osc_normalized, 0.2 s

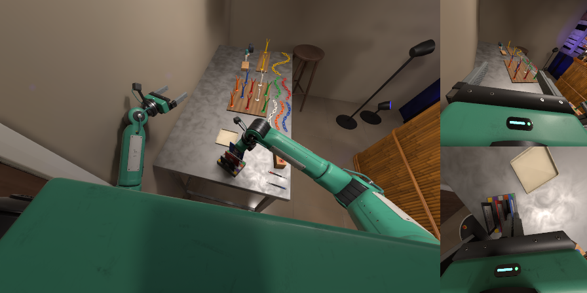R 539 -7 133, 19 28 -94, 86 -51 2, 2. L 661 310 331, 91 -41 -7, -40 -91 12, 110. Camera 124 12 774, 54 9 -84, 17 -99 0

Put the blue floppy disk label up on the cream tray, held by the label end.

[0.175, 0.071, 0.102, -0.051, -0.127, 0.129, 1.00, 0.000, 0.000, 0.000, 0.000, 0.000, 0.000, -1.00]
